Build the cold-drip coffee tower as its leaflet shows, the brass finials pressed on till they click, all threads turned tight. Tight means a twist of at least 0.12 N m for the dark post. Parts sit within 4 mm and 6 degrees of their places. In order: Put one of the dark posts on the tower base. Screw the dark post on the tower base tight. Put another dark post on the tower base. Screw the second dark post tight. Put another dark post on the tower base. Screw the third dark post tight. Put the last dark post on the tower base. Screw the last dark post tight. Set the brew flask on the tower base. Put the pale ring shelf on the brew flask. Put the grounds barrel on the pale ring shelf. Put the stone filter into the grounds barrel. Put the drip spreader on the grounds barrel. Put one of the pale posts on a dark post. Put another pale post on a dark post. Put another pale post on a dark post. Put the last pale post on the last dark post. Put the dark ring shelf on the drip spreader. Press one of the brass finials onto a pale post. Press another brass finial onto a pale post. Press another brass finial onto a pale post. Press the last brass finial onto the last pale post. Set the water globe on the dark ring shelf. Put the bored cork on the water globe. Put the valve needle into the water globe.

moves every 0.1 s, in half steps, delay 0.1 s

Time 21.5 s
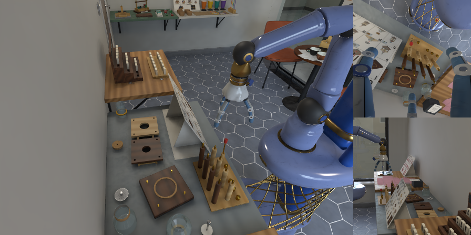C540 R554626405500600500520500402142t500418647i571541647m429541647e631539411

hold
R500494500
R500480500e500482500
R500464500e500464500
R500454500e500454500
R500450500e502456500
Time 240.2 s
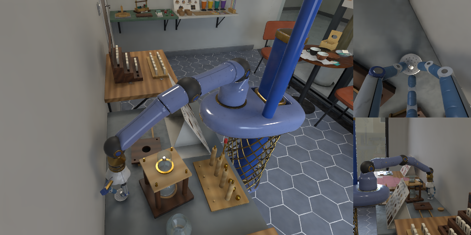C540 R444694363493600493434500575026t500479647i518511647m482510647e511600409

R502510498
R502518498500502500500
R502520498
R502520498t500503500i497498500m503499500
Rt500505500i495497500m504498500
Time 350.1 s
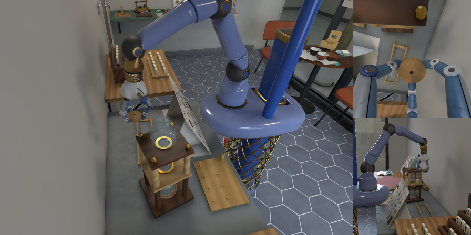C540 R464618396490599490400490501047t500467646i527516646m474515646e537535444

R562408445498500502500
R565416439496500502500
R569428432494500502500
R573436430494498502500
R573446428496500504500i487489495m514489494
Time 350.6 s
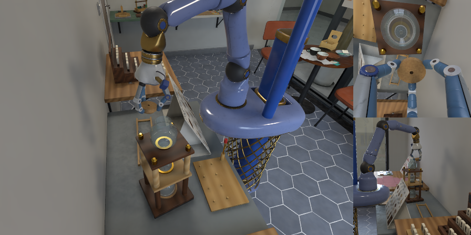C540 R482597380487598486401487501047t500467646i527516646m474515646e548531445

R569460430496500504500
R546494450496500502500
R524524476
R508524493
hold
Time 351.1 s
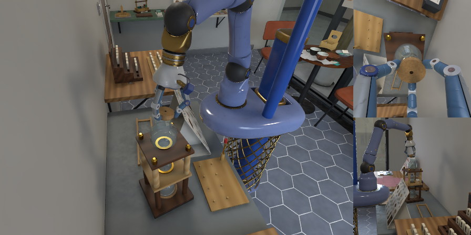C540 R492595369485598484401485502047t500467646i527515646m474515646e551530443

R500502500
hold
hold
hold
R498500502
R494504502500500498500
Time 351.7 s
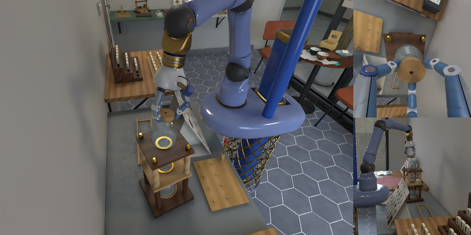C540 R492596369485598484401485502047t500467646i527515646m474515646e551530443

R492506501
R490508501500500498500m513488494
R492508501500498498500
R494508500
R498510500
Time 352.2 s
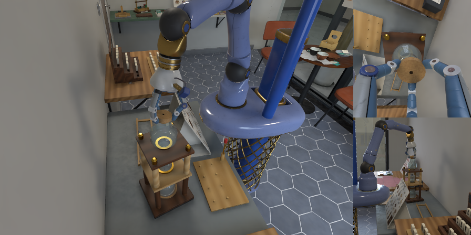C540 R490598369487598484401487501047t500467646i527515646m474514646e549531442

R502508502
R504504504
R504500506
R504500506502500498500
R502500502506500496500
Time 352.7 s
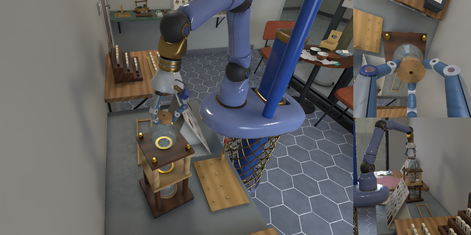C540 R491599370488598484401488501047t500467646i527515646m474514646e550531442

R500502498509500491500
R498504498511500489500
R496504498513500489500t500514495i488489495
R496504496513500489500
R498506496513502489500
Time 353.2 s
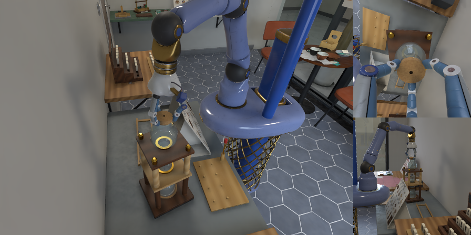C540 R491600370497600495400497500047t500466646i527515646m474514646e544535436

R498508496509500491500
R498510496506500494500
R498510498
R500500500500500500500
hold
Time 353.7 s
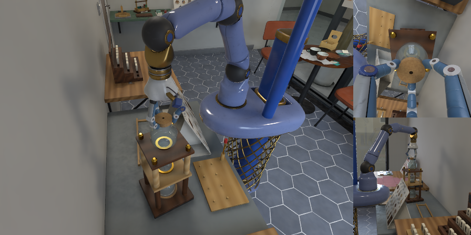C540 R490601369502600499400502500047t500466646i527515646m474514646e541538432

R500500500m512490495
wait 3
Rt500513496i489490496m511490496
R500500500500498500500t500506498i495496498m505496498
Rt500499500i501500500m500501500
Rt500499500m499501500
Rt500499500i501501500m499501500
R500498500t500498500i502501500m498501500
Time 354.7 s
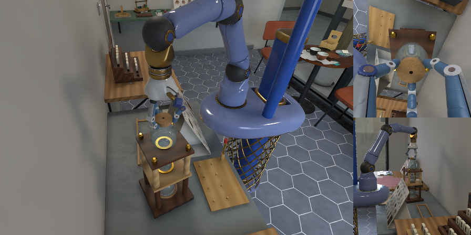C540 R490601369501600499400501499051t500464646i529516646m472516646e541538432

R500496500t500496500i503502500m497501500
R500492500t500492500i507504500m492505500
R500484500t500495500i506504500
R500476502500502500500t500498500
R500468502
